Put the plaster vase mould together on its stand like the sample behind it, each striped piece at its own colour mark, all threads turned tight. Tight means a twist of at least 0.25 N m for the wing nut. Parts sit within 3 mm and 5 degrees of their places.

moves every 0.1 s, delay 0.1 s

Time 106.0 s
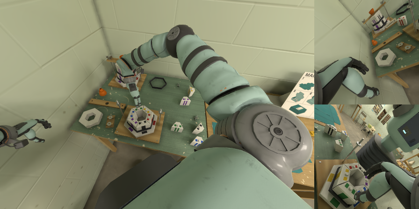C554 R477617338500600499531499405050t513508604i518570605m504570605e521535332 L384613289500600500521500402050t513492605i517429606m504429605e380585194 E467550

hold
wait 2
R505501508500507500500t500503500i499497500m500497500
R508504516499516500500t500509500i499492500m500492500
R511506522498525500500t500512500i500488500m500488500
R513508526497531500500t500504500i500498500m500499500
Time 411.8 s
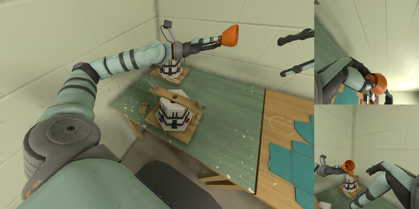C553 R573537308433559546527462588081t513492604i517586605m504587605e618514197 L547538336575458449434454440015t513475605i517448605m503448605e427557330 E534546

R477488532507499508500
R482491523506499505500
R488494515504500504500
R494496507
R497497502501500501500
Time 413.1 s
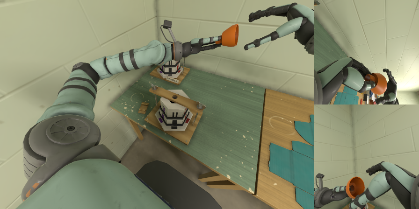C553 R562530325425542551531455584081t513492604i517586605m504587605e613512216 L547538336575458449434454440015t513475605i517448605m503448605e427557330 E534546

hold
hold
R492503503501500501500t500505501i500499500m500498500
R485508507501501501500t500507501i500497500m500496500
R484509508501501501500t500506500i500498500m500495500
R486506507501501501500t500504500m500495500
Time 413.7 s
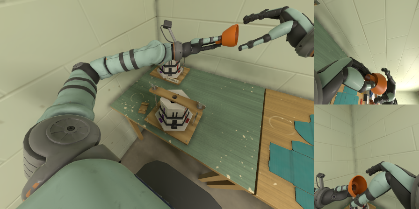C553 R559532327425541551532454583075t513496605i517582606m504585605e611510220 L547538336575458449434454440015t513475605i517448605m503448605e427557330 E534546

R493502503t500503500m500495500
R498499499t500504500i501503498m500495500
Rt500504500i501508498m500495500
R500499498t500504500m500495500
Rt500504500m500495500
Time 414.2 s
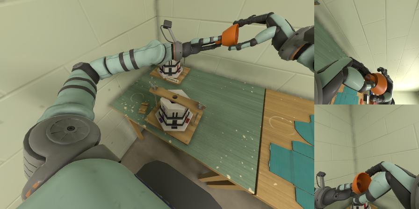C553 R555534329425540552533454582064t513502605i518581607m504577605e608508223 L547538336575458449434454440015t513475605i517448605m503448605e427557330 E534546

Rt500504500m500495500
Rt500504500m500495500
Rt500504500m500495500
Rt500499500m500499500
Rt500504500i500497501m500499500
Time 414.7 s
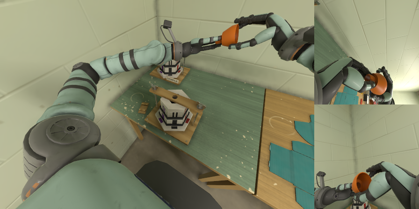C553 R555534330425540552533454582060t513507605i518587605m504571605e608508223 L547538336575458449434454440015t513475605i517448605m503448605e427557330 E534546

Rt500509500i499494502m500497500
Rt500512499i499492502m500496499
Rm500495499
Rt500510499i500495501m500493499
Rm500491498
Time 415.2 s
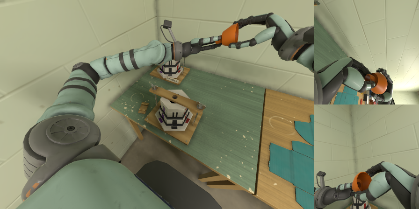C553 R555534329425540552533454583052t513510605i517579607m503572606e608508223 L547538336575458449434454440015t513475605i517447605m503448605e427557330 E534546

hold
Rt499509499 Lt501491497i500507498m500502499
R500498498i500499500 Lt500497499i500503499m500501499
L499499499t500501500i500499500m500499500
R501498498 Lt500501500i500499500m500499500
Lt500502500i500498500m500498500
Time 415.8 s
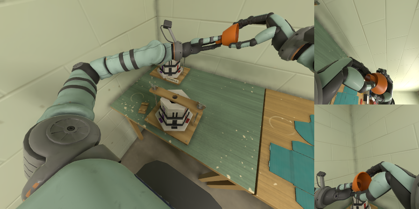C553 R555534329425540552533454583051t513510605i517576608m503571605e608508223 L547538336575458449434454440017t513476605i518446606m503447605e427558330 E534546

Lt500502500i500498500m500497500
R501498497 L499499499t500505500i500495500m500494500
R502497496 L497500500t500510500i500490500m500489500
R504495495 L494501502
R507494493 L492502503t500505500
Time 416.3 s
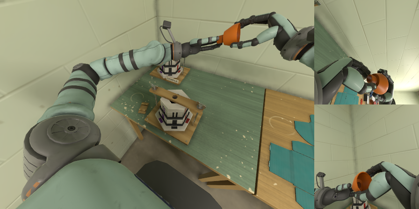C553 R556534329425540552533454582051t513510604i517576607m503571605e609508222 L546539336575458449434454440029t513482605i518440606m503440605e426558329 E534546

R508494493 L492502503
R505496495 L495501502
hold
hold
hold
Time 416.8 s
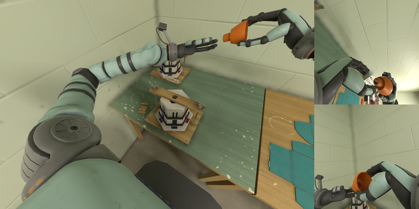C553 R559532327425540552533454582051t513510604i517576607m503571605e611510219 L543540338575458449434454440040t513487605i518434606m503435605e424562328 E534546

R490507498497497496500t498510499m501491499 L491503504
R480516498493494492500 L481509510
R470524500489489485500 L473513516
R463530501486485478500 L470515519e491534485
R464531501487483475500 L475513516e495532486
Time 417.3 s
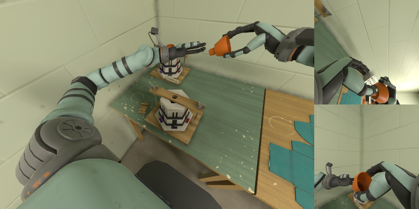C553 R549542327428559536514461591051t512510604i517576607m504572605e609510224 L534545344575458449434454440040t513487605i518434606m503435605e420569325 E534546

R465530500488483473500e484513535 L484508510e498519491
R465529499491483472500e472498535 L493503503e500508496
R464529498494482471500 Le501503499
R463530497496482470500
R463532498499483471500
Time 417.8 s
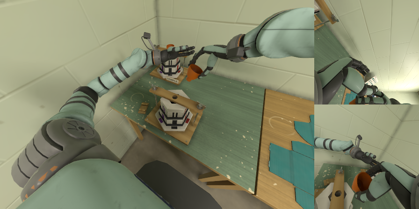C553 R530561327463593503467484593051t512510604i517576607m504572606e598514242 L528549348575458449434454440040t513487605i518434606m503435605e418578320 E534546

R466531498501486475500
R471529497502489480500
R481522497502493488500
R490515497502497495500 L501498498
R496508498t501510499
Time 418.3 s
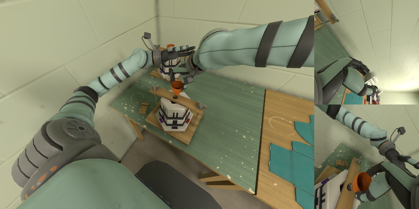C553 R517577326499600500445500584051t512510604i517576607m504572606e579512255 L528549348575458449434454440040t513487605i518434606m503435605e419578320 E534546

R498502498
R499500498500500500500
hold
hold
hold
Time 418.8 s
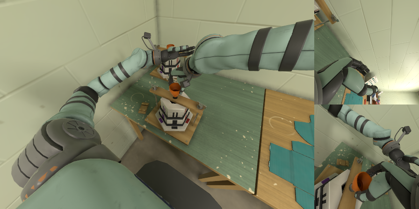C553 R515579326500600500445500584051t513511604i517576607m504572606e577513256 L528549348575458449434454440040t513487605i518434606m503435605e418578320 E534546

hold
R501498498
R502498498
R502498498 L501498498
hold
hold
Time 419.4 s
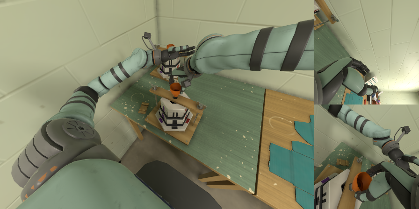C553 R516578326500600500445500584051t513511604i517576607m504572606e578512256 L528549348575458449434454440040t513487605i518434606m503435605e418578320 E534546

hold
R500499498
R500501498e498499500
R501504498
R501504497
R500504497
R500504498501500500500
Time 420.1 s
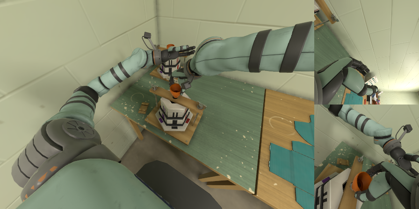C553 R516580326500600500445500584051t513511604i517576607m504572606e577512256 L528549348575458449434454440040t513487605i518434606m503435605e418577320 E534546

R501504499
R501503499
R500503498 L500499498
R500504498
R500505498
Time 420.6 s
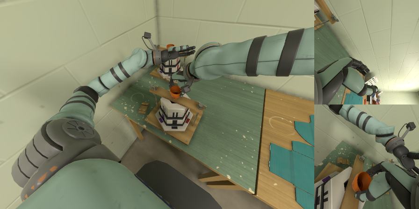C553 R516583326500600501445499584051t513511604i517576607m504572606e577513256 L528549348575458449434454440040t513487605i518434606m503435605e418578320 E534546

R501504498
R501504498
hold
hold
Rt498509499
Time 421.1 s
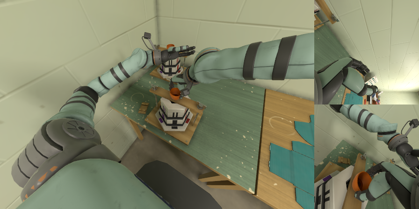C553 R516586326500600501445499584051t514511604i517576607m504572606e577514257 L528549348575458449434454440040t513487605i518434606m503435605e418578320 E534546

hold
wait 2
R500499499
hold
hold
R500499498t499507500m500493499
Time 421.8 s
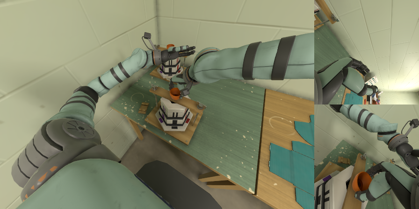C553 R516586326500600501445499584051t513511604i517576607m504572606e577514257 L528549348575458449434454440040t513487605i518434606m503435605e418578320 E534546

Rt500502500m500497500
Rt500499500i500501500m500501500
Rt500499500i500502500m500501500
Rt500498500i500502500m500502500
Rt500498500i500502500m500502500
Rt500493500i500503499m500507500
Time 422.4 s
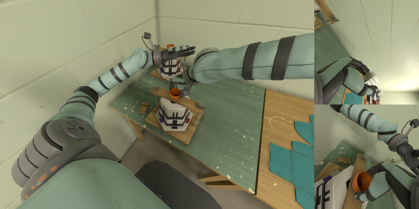C553 R516586326500600501445499584055t513508605i517579607m504574606e577514257 L528549348575458449434454440040t513487605i518434606m503435605e418578320 E534546

Rt500486500i500506498m500510500
Ri500509498
Ri500512497
Ri500508498
hold
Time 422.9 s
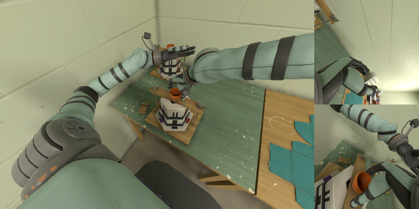C553 R516586326500600501445499584079t513494605i517588605m504584606e577514257 L528549348575458449434454440040t513487605i518434606m503435605e418578320 E534546

R500497498
R501489498
R503480496
R510472487i500501500
R517467477i500499500
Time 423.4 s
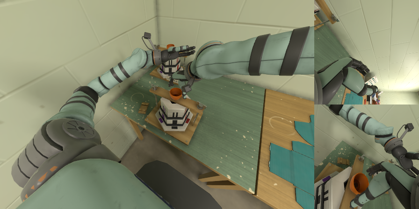C553 R517580325500600501445499584079t513494605i517588605m504584606e578512255 L528549348575458449434454440040t513487605i518434606m503435605e418578320 E534546

R523468470i500498501
R526472468i500497501e526482470
R524478471e523486472
R519484475
R514488481
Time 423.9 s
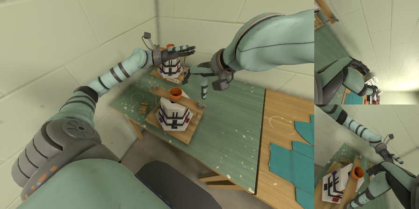C553 R529566310500600502445498584078t513494605i517585606m504584606e590502241 L528549348575458449434454440040t513487605i518434606m503435605e418578320 E534546

R510492487
R505495493
hold
hold
hold
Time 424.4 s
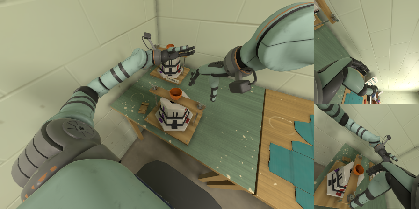C553 R532563306500600501445499584078t513494605i517585606m504584606e595500235 L528549348575458449434454440040t513487605i518434606m503435605e418578320 E534546

hold
hold
hold
hold
hold
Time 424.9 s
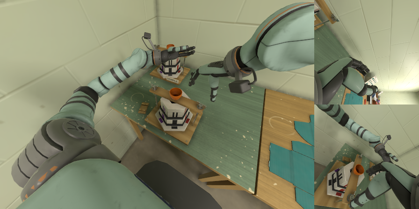C553 R532563306500600501445499584078t513494605i517585606m504584606e595500235 L528549348575458449434454440040t513487605i518434606m503435605e418578320 E534546

hold
hold
hold
hold
hold
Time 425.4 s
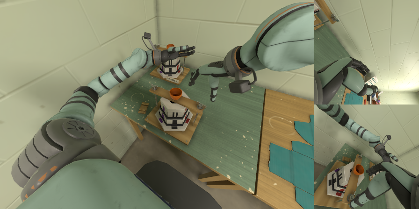C553 R532563306500600501445499584078t513494605i517585606m504584606e595500235 L528549348575458449434454440040t513487605i518434606m503435605e418578320 E534546

done
